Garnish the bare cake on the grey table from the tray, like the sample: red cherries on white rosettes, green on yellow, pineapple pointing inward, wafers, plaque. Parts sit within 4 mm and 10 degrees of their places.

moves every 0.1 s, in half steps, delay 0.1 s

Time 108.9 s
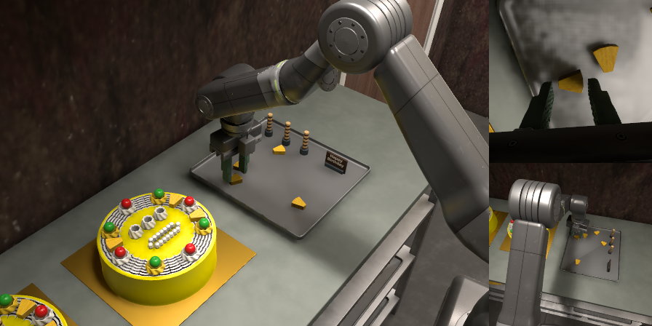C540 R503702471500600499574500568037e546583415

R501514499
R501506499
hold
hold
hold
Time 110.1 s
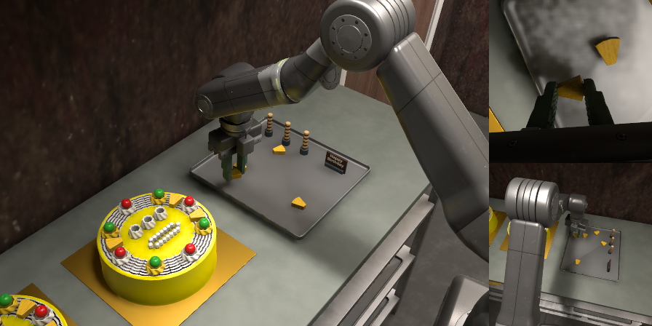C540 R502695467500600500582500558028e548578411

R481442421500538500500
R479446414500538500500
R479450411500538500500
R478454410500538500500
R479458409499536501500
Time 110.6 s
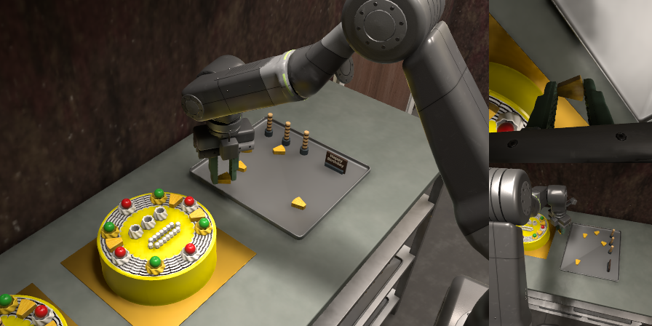C540 R497683447500600501596500529028e550568398

R477462407499536501500
R479466406499538499500
R477472404499538499500
R476480406499538501500
R481498416499538501500
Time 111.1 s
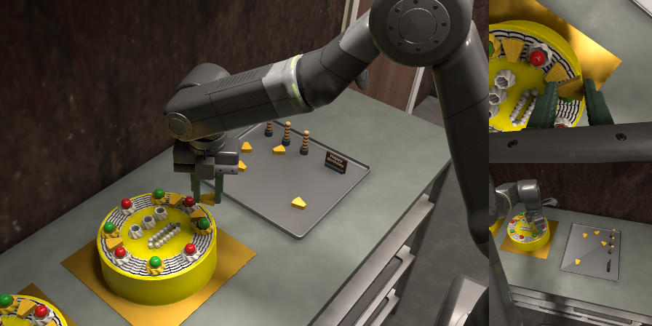C540 R489673419500600500600500490028e553560380

R485512434500536500500
R490520461500524500500
R498522482500512500500
R501514493499506501500
R501504499
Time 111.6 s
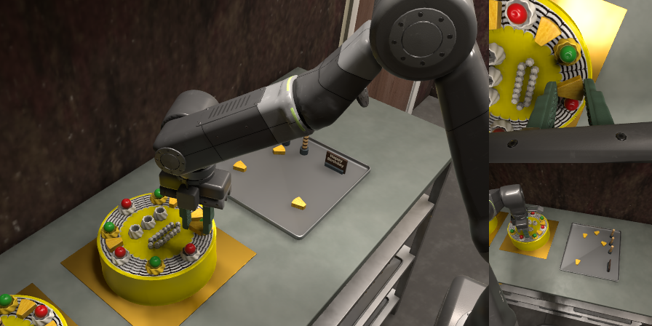C540 R487678409500600500596500471028e551560376

hold
hold
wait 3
R503498503
hold
hold
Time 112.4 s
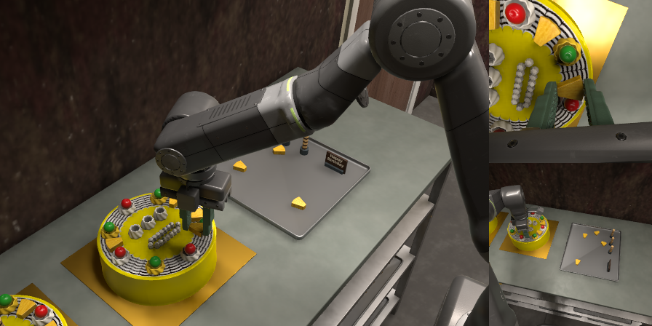C540 R487678409500600500596500471028e551560376

hold
R501516499
R500530497
R500534497
R501526499
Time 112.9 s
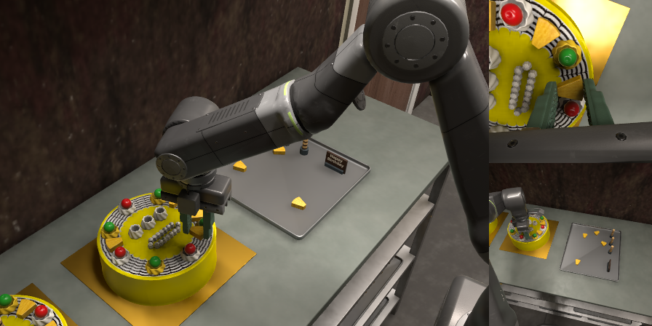C540 R487681409500600500596500471028e549562376

R503516500
R501506501500500500507
hold
R503500500
hold
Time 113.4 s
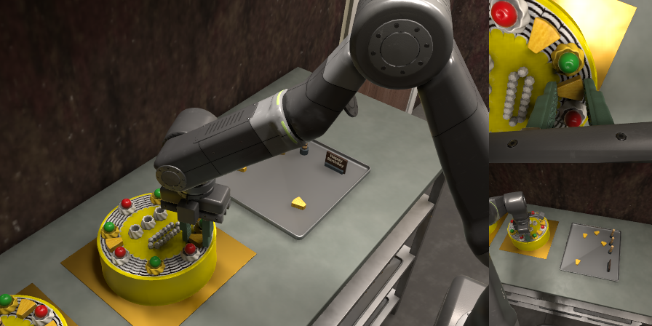C540 R487686409500600500596500471035e546564377

hold
hold
R503484500
R503468503
R506454517500506500500
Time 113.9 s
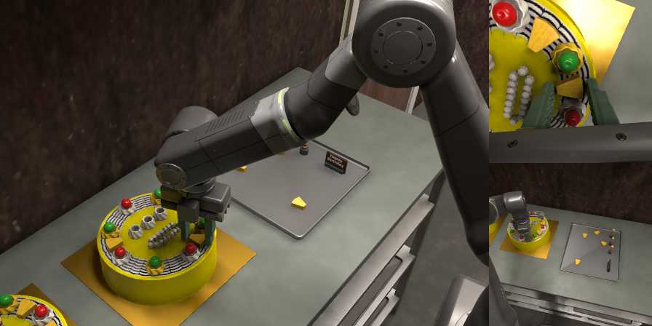C540 R487683409500600500596500471035e548562377

R511450538500510500500
R517458566500512500500
R525476587500512500500
R528494598500512500500
R530506600500514500500
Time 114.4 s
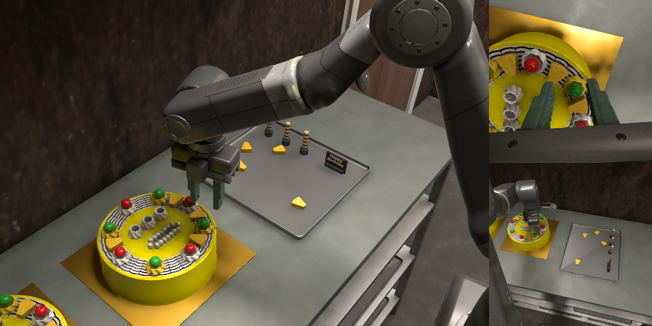C540 R492674428500600500592500461035e553561385

R528514598500514500500
R527516597503512500500
R527522597503512500500
R528526595500512500500
R528530593500512500500
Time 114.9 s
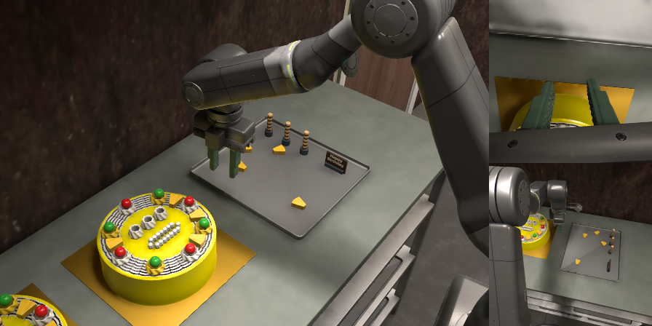C540 R499680455500600500586500450035e552568401

R527532591501512501500
R525538590501512501500
R525542587501514499500
R520544572501514499500
R516542556501512501500
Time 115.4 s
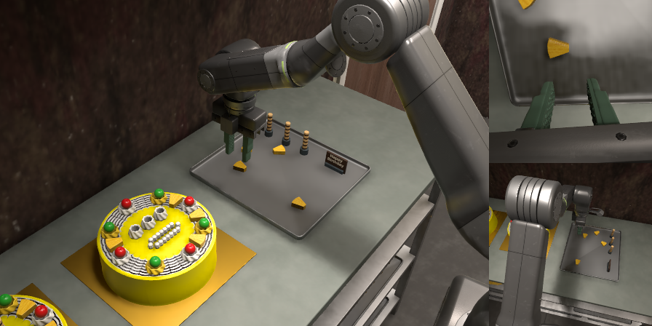C540 R505690477500600500580499440035e551577414

R509534534501508501500
R506526514
R502512504
R501502501
R501498499
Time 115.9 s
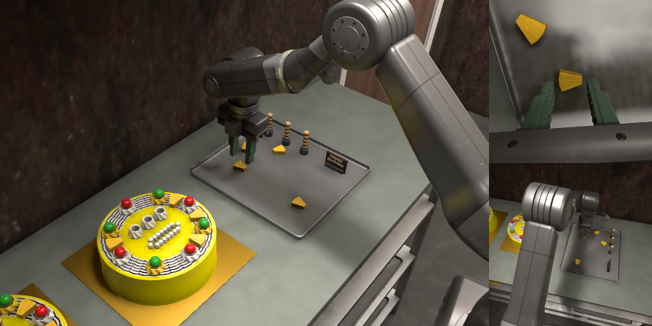C540 R507697484500600500577500437035e549585421

hold
hold
hold
R500498497
R498498496
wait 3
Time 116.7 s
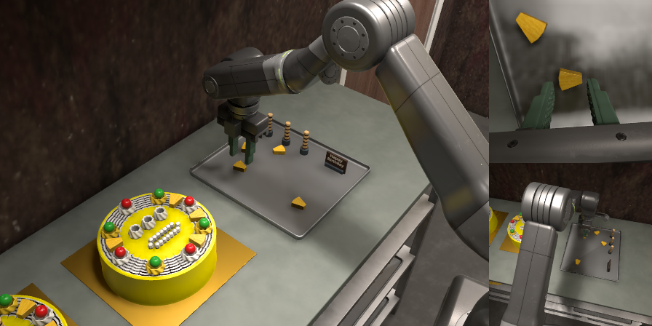C540 R506697483500600500577500437035e549585421

R501512499
R499528499500502500500
R499532499
R500524497500500500492
R501514499
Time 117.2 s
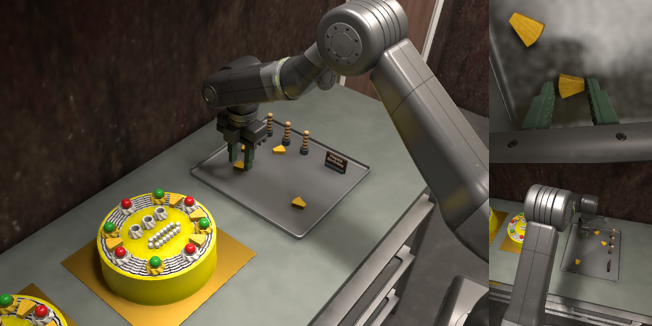C540 R506703483500600500577500436035e548588422

R501506499
R501502499
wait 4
R500486497
R496470493500498500500
R481456477500494500500
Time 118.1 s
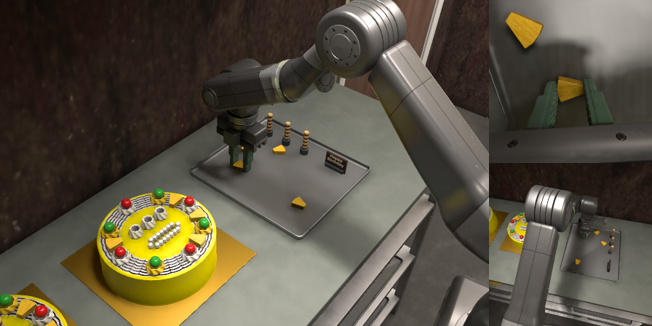C540 R506702483500600500577500436028e548587421

R463450457500490500500
R447446439500488500500
R437444430500488500500
R433446426500488500500
R431450424500488500500
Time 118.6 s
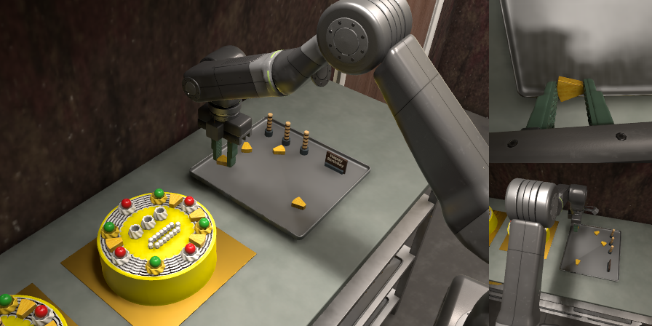C540 R493689469500600500583500444028e545580409

R433454423500486500500
R431456421500486500500
R428458421500488500500
R428462421500488500500
R428466421499488501500
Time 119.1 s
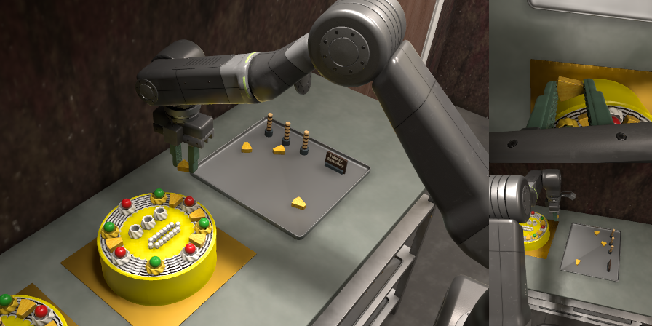C540 R476678450500600500589500454028e540577398

R428472419499488501500
R428480419500488500500
R428488421500486500500
R439506431499486501500
R452522446499488501500
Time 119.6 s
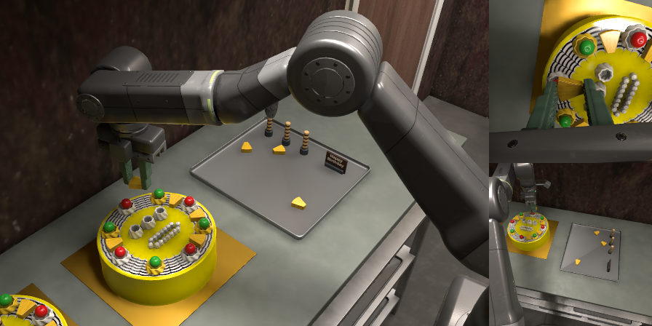C540 R455671429501600500594500465028e532581386

R472528468500492500500
R490526488
R500516497
hold
hold
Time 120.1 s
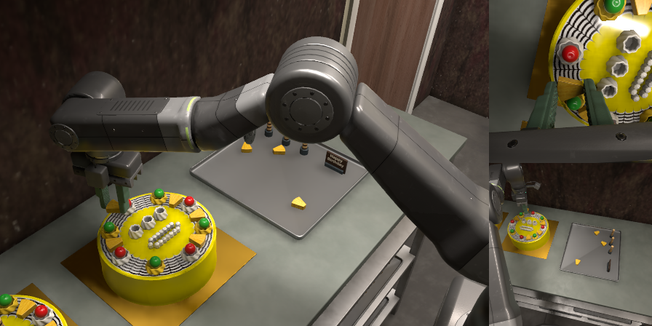C540 R448678421501600500596499470028e526587383

hold
hold
hold
R504498501
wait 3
R503514500
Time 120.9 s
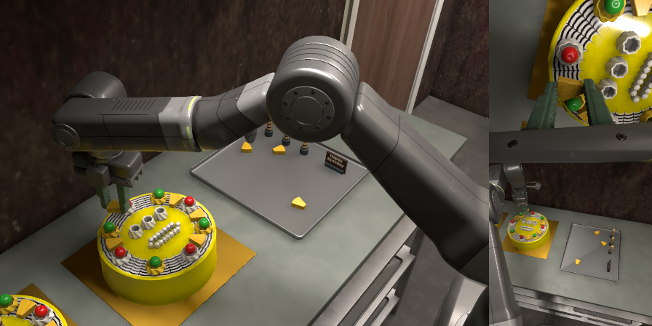C540 R448678421500600500596500470028e527587383

R503530500
R503534500
R501526499
R501514499
R503506500499500501507
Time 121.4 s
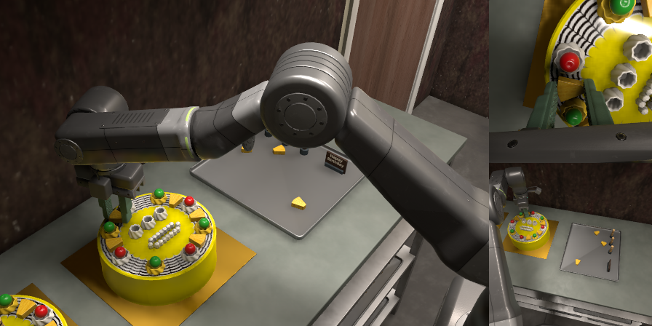C540 R448685421501600500596499470028e525590383

hold
R501498501
hold
hold
hold
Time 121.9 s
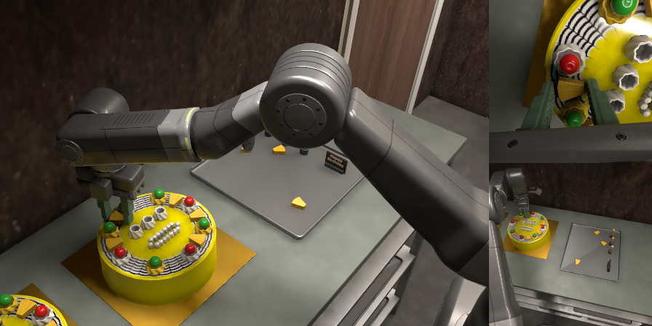C540 R448685421500600500596500470035e525590384

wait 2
R503484500
R506468503501496501500
R516458518501478501500
R531458537500460500500
R546466560499452499500
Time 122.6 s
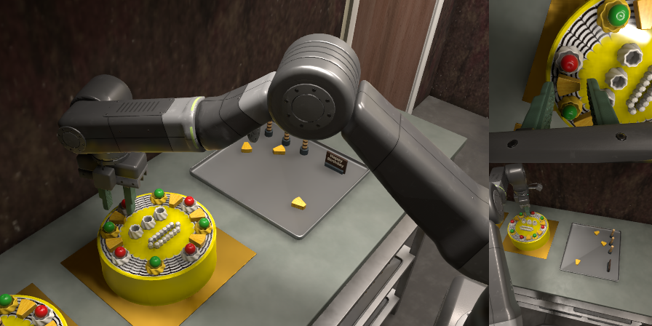C540 R450679423500600500598501481035e527587384

R559478575500450500500
R565490583500450500500
R566496582500450500500
R565502583500450500500
R563504582501450499500
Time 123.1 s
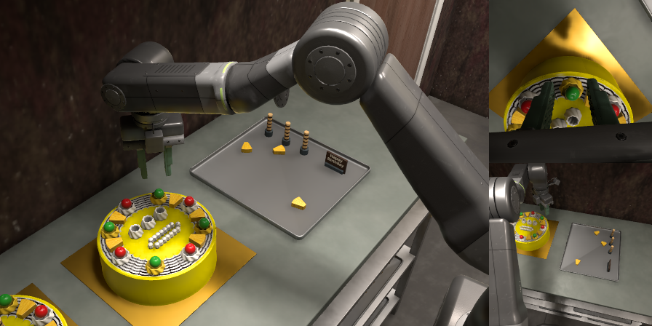C540 R466675444500600500596501528035e535580394

R563508582501450499500
R563510582500450500500
R565514580500450500500
R565518580500450500500
R562518580500450500500
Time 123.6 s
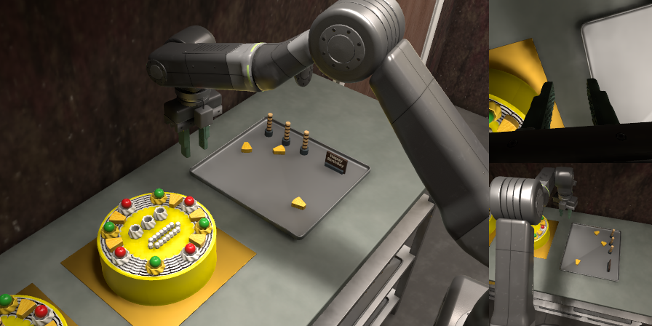C540 R485679469500600499569500572035e543581409

R562520580501450501500
R563524579503450500500
R562528577501450499500
R559532575500450500500
R557536573500450500500
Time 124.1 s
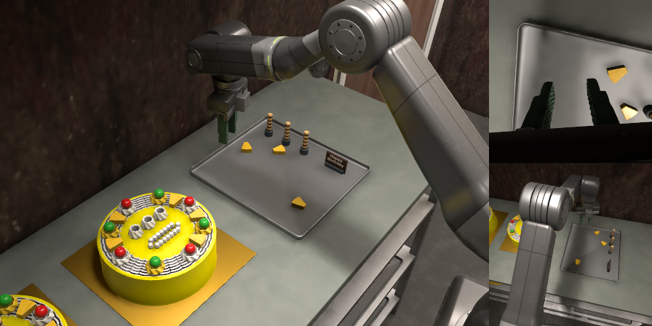C540 R500685489500600500533500594035e548585420

R550538561501450501500
R537540546501454501500
R522534526501466499500
R510528512501482499500
R503512503
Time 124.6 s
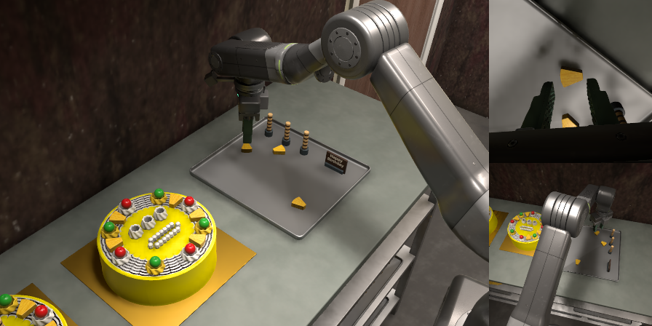C540 R510697502500600500494500600035e551595431

R501502499
hold
hold
R501498499500498500500
R501500499
R503514497
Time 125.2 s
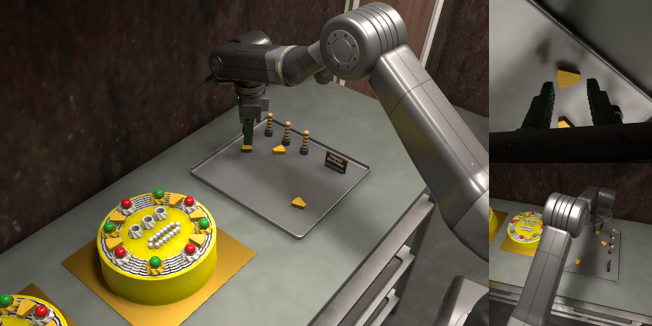C540 R510697503500600500493500600035e551595431

R501526496
R500530497
R499524499501502501492
R501514499
R501506499500500500500
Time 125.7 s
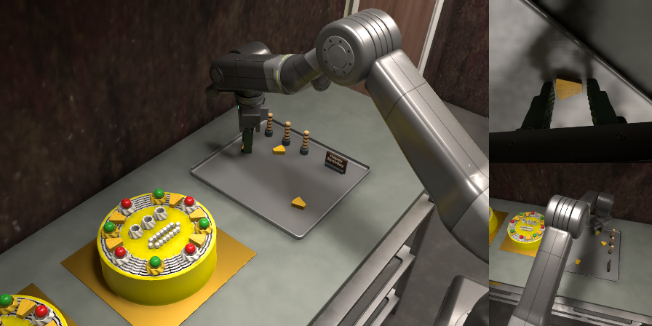C540 R510704502500600500494500600035e550598433

hold
hold
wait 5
R498498496
hold
hold
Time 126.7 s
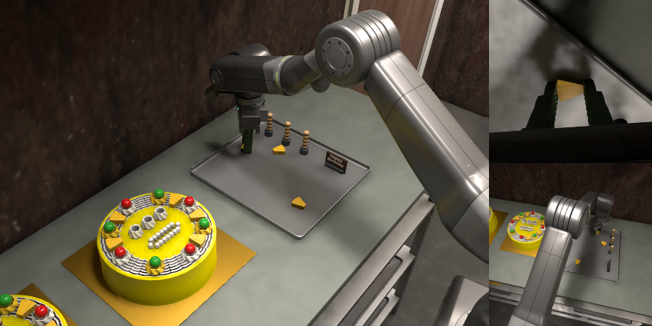C540 R510704502500600500493500600028e550599433

hold
R501482496
R498466493
R492450479500504500500
R485446458500508500500
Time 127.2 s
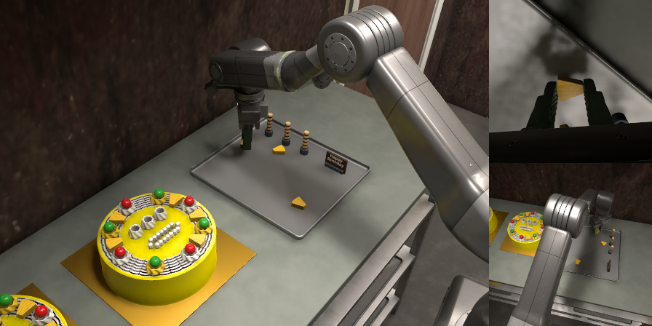C540 R509698500500600500495500600028e550595430

R473442436500508500500
R464444419500508500500
R461452411500508500500
R461458408500508500500
R460462405500508500500
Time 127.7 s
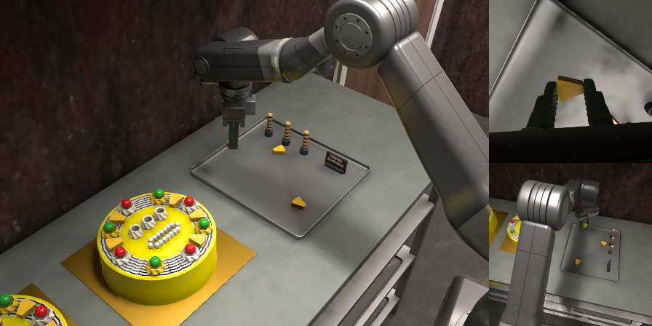C540 R501686482500600500502500600028e549583419

R459464404500508500500
R458468405500510500500
R458472405499510499500
R459476404499508499500
R458476402500508500500
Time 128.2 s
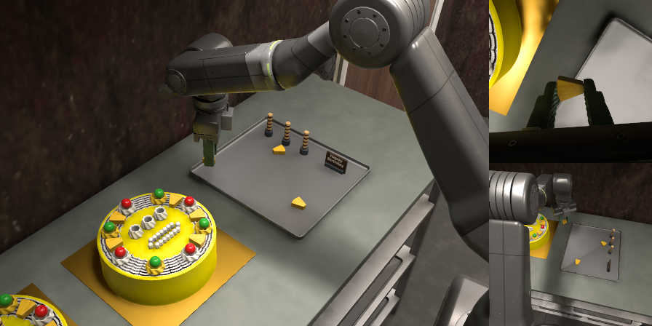C540 R489677456500600500510500599028e547573402

R458478402499508501500
R458480402499508501500
R458484402500508500500
R458484402500508500500
R458488402500508500500
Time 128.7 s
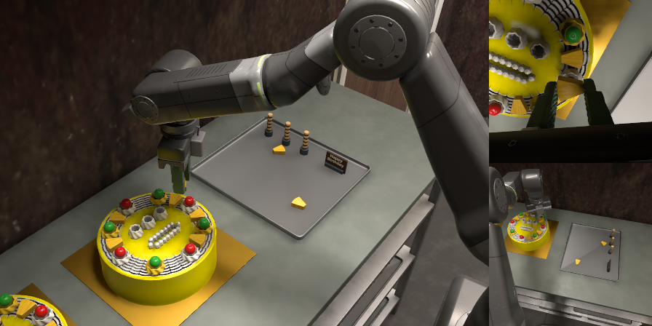C540 R476672427500600501519499598028e545567385

R458494402499508501500
R458500402499508501500
R460506405500508500500
R465514418500508500500
R473522436499508501500
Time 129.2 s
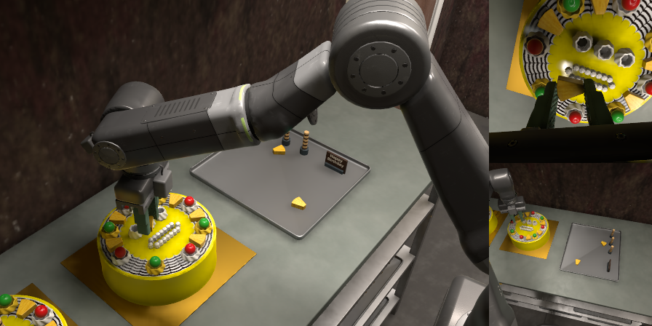C540 R464673401500600501526499596028e540569372

R485526461499506501500
R494524480
R500514494
hold
hold
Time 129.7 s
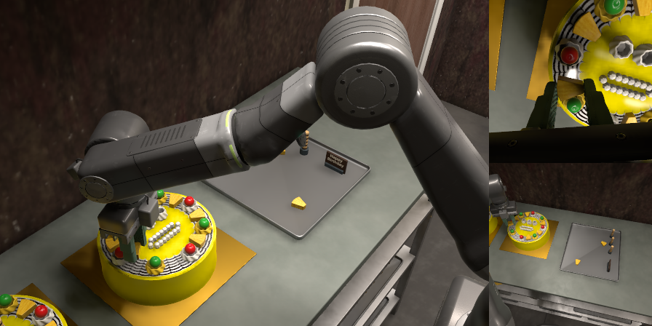C540 R462678395500600500529500596028e537571369

hold
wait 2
R503498503
hold
R503498503
hold
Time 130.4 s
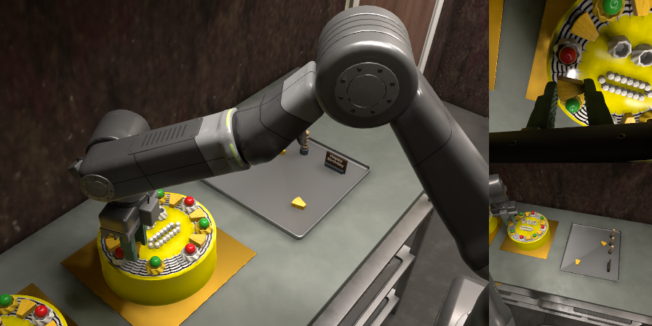C540 R462678396500600500529500596028e537571370

hold
hold
R504514498
R504530496
R504534496
R504526498
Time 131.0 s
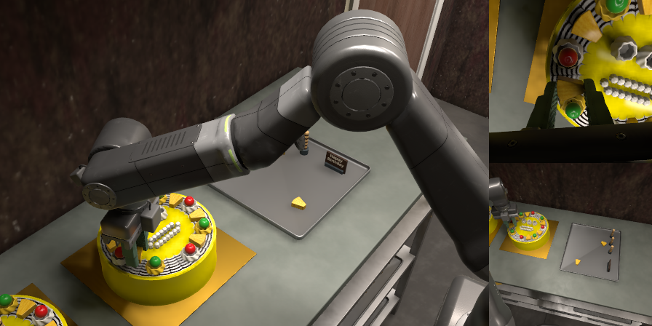C540 R462683395500600500529500596028e536573370

R503514500
R501506501500500500507
hold
hold
R503498500
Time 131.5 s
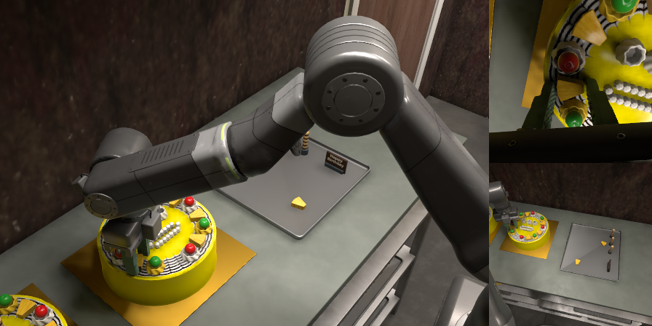C540 R462686395500600500529500596035e534574370

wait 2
R503482500
R506466503500498500500
R519450512500486500500
R533444526500474500503
R558454544500470500500
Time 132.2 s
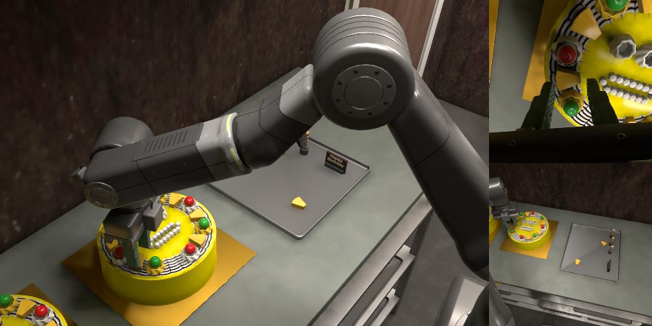C540 R463680396500600500525500597035e537571370

R580472559500468500500
R590490565500468500500
R591502567500468500500
R588510567500468500500
R588514567500468500500
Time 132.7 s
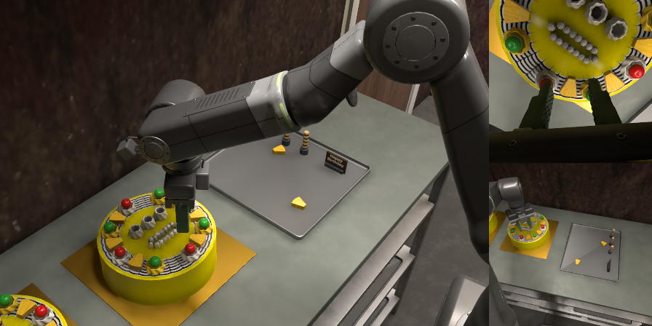C540 R483674411499600500495500600038e551561377

R588520567501468499500
R588524564501468499500
R587526563500468500500
R588528564500468500500
R587530565501468499500
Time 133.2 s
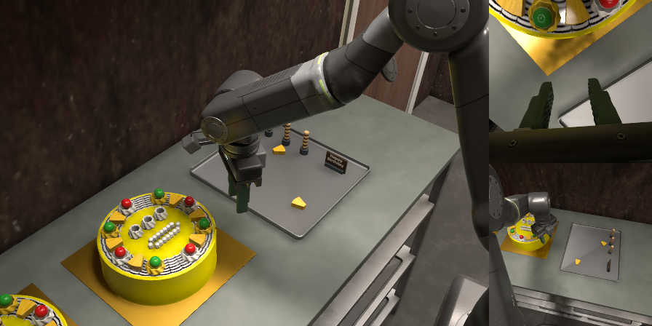C540 R507680429499600500465500594038e559557386

R584534563501468499500
R584538560501468499500
R581540560500468500500
R569538552500468500500
R558534541501470499500
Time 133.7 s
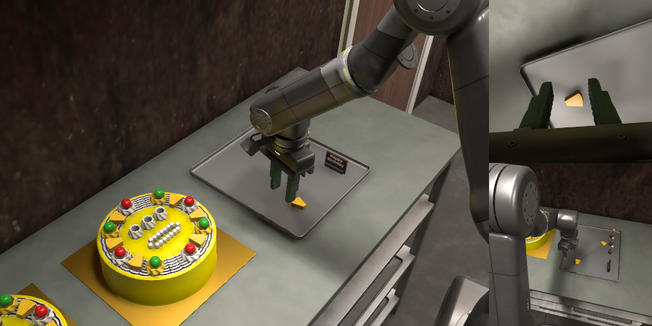C540 R532691448500600499436500577038e565560402

R539528526501478499500
R522524515501488501500
R509512505
R504502501
R501498499
